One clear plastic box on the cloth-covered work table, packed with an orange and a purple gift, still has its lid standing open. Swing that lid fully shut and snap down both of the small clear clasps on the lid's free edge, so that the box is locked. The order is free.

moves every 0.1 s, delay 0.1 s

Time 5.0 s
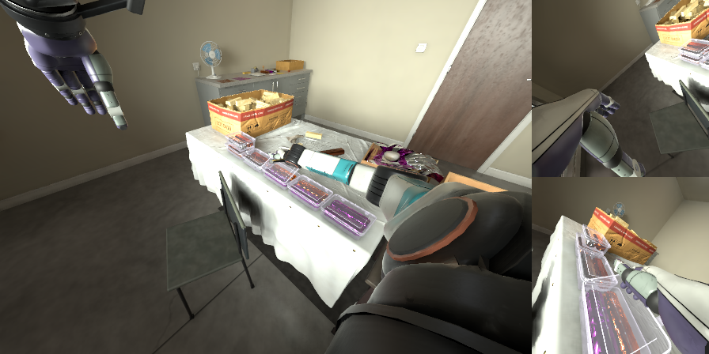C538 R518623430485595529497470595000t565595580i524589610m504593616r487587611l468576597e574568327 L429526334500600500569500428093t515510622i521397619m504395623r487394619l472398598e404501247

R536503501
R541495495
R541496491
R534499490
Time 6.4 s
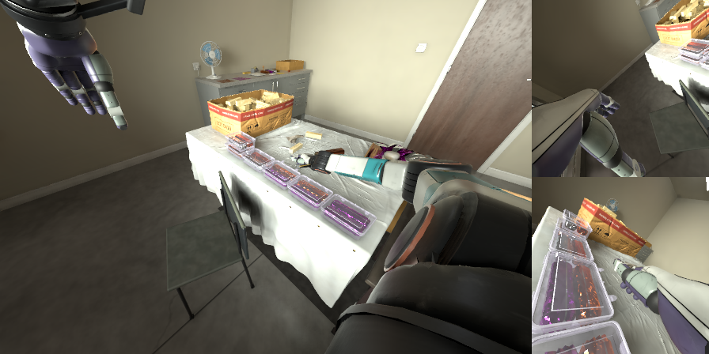C538 R543625427486594530498469595000t565595580i524589610m504593616r487587611l468576597e588559322 L429526334500600500569500428093t515510622i521397619m504395623r487394619l472398598e404501247

R501526501500505500500
R501520500
R500516499
R499513499
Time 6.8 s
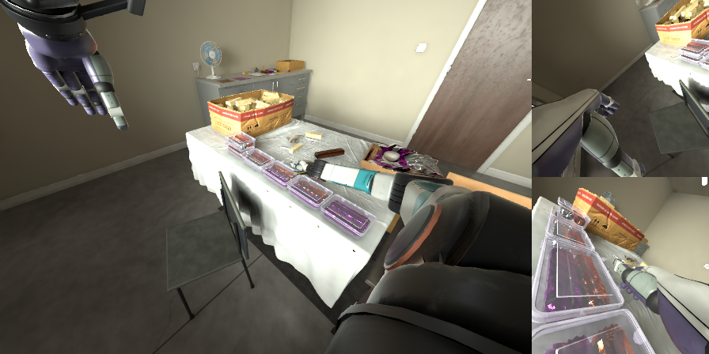C538 R543636427487594531504469595000t565595580i524589610m504593616r487587611l468576597e583568321 L429526334500600500569500428093t515510622i521397619m504395623r487394619l472398598e404501247

R498509498
R497505497
R498501498
R500498500
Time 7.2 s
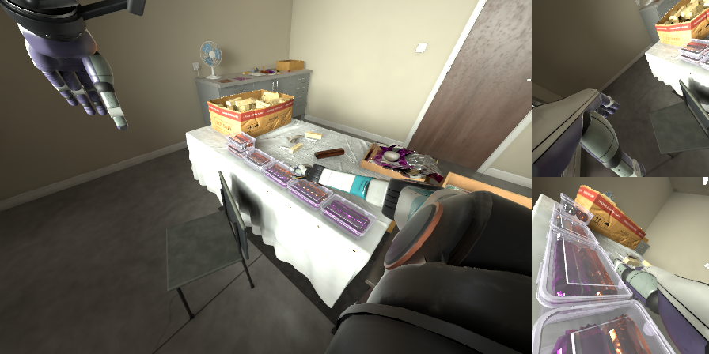C538 R542640427487594531504469595000t565595580i524589610m504593616r487587611l468576597e581572320 L429526334500600500569500428093t515510622i521397619m504395623r487394619l472398598e404501247

R502489504
R502480509
R492475518
R480477526
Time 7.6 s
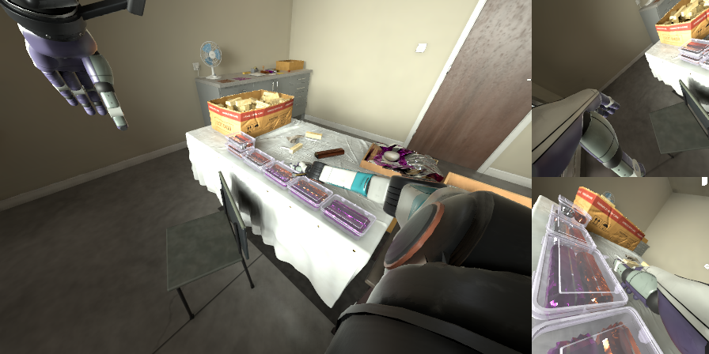C538 R542636429487594531504469595000t565595580i524589610m504593616r487587611l468576597e582569321 L429526334500600500569500428093t515510622i521397619m504395623r487394619l472398598e404501247

R472486532
R469496533
R474503526
R482508517
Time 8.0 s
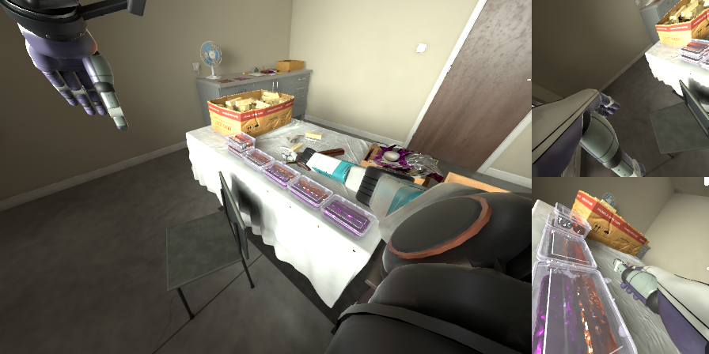C538 R532630442487594531504469595000t565595580i524589610m504593616r487587611l468576597e566570330 L429526334500600500569500428093t515510622i521397619m504395623r487394619l472398598e404501247

R492514508
R498518502
R500517499
R499514498
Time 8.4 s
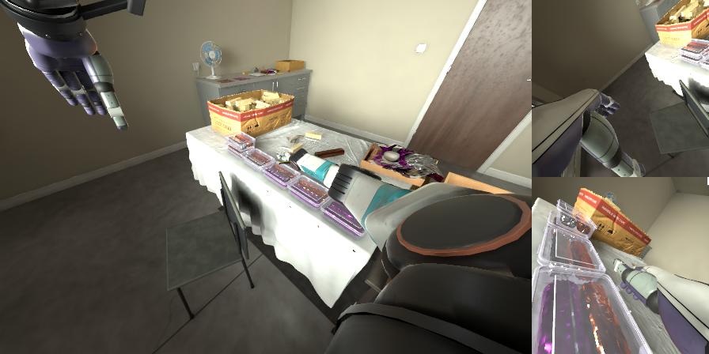C538 R527635447487594531504469595000t565595580i524589610m504593616r487587611l468576597e553572334 L429526334500600500569500428093t515510622i521397619m504395623r487394619l472398598e404501247

R498509498
R497505498
hold
R500500499
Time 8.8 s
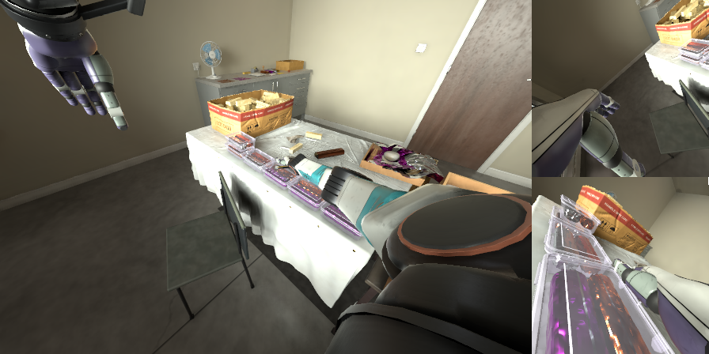C538 R526640446487594531504469595000t565595580i524589610m504593616r487587611l468576597e549573334 L429526334500600500569500428093t515510622i521397619m504395623r487394619l472398598e404501247

hold
hold
hold
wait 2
R500498499
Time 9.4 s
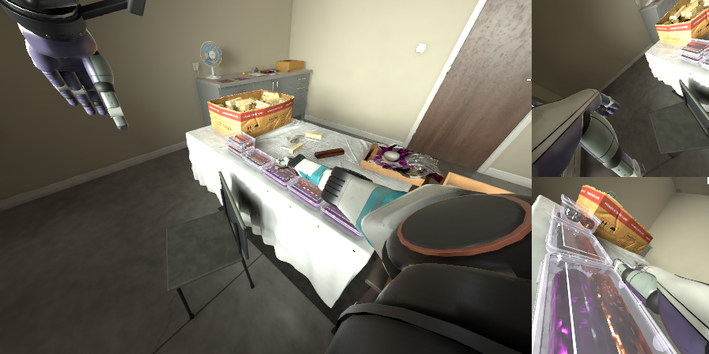C538 R526640446488594531504469595000t565595580i524589610m504593616r487587611l468576597e549574333 L429526334500600500569500428093t515510622i521397619m504395623r487394619l472398598e404501247

hold
hold
hold
R506488502
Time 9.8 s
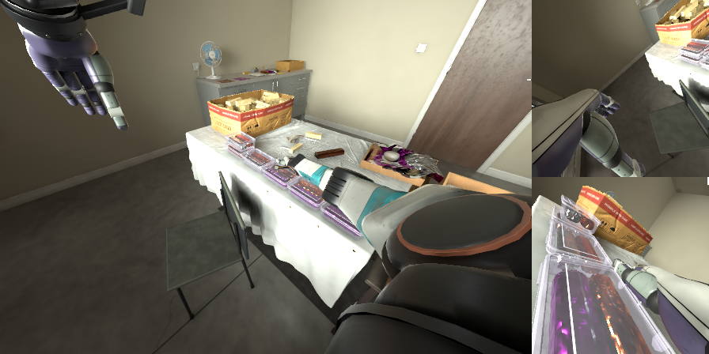C538 R526640446488594531504469595000t565595580i524589610m504593616r487587611l468576597e550574333 L429526334500600500569500428093t515510622i521397619m504395623r487394619l472398598e404501247

R511475502
R513467493
R513463482e554483490
R515463472
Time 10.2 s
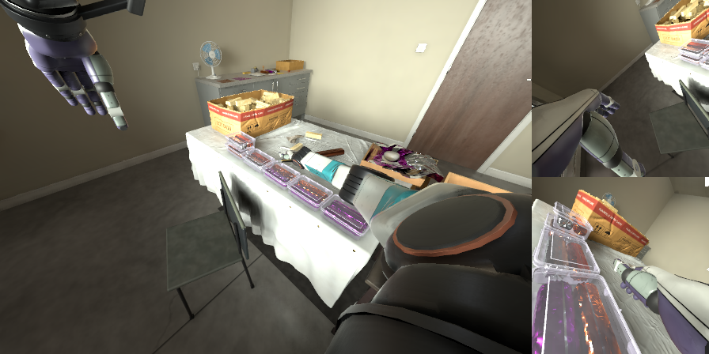C538 R530629444488594531504469595000t565595580i524589610m504593616r487587611l468576597e560571332 L429526334500600500569500428093t515510622i521397619m504395623r487394619l472398598e404501247

R516466465
R512475468
R508485477
R504493487
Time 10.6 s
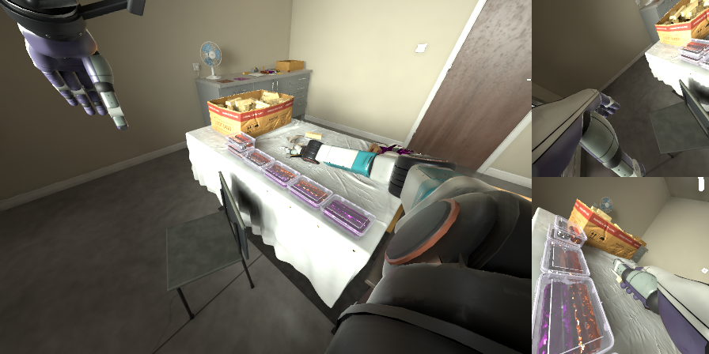C538 R536616431488594532504468595000t565595580i524589610m504593616r487587611l468576597e583559326 L429526334500600500569500428093t515510622i521397619m504395623r487394619l472398598e404501247

hold
hold
hold
hold
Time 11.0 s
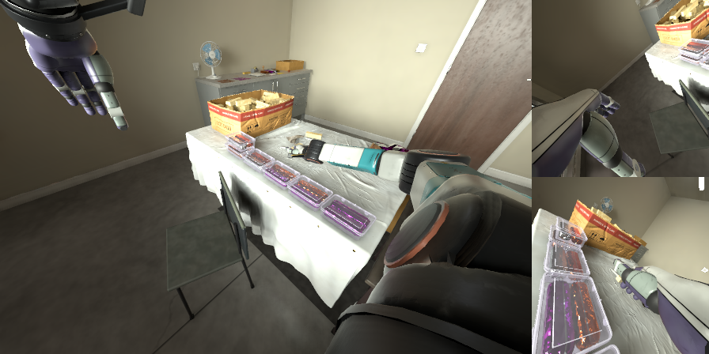C538 R537615429488594531504469595000t565595580i524589610m504593616r487587611l468576597e587555325 L429526334500600500569500428093t515510622i521397619m504395623r487394619l472398598e404501247

hold
hold
hold
hold
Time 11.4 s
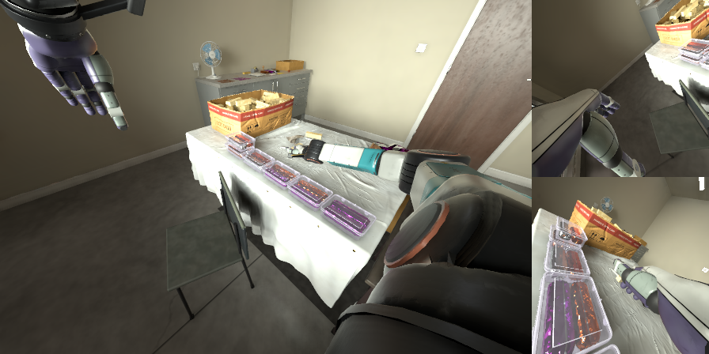C538 R537615429488594531504469595000t565595580i524589610m504593616r487587611l468576597e587555325 L429526334500600500569500428093t515510622i521397619m504395623r487394619l472398598e404501247

hold
hold
hold
hold
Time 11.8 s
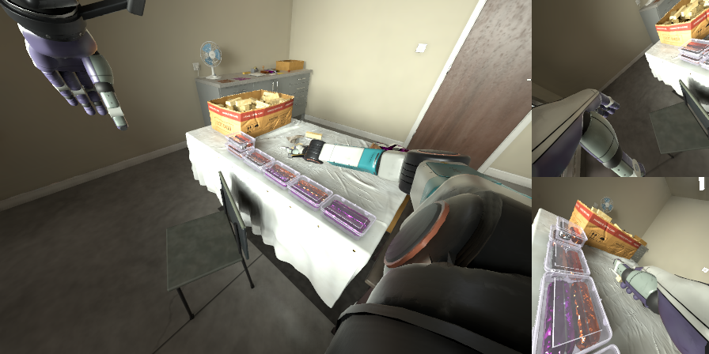C538 R537615429488594531504469595000t565595580i524589610m504593616r487587611l468576597e587555325 L429526334500600500569500428093t515510622i521397619m504395623r487394619l472398598e404501247

done
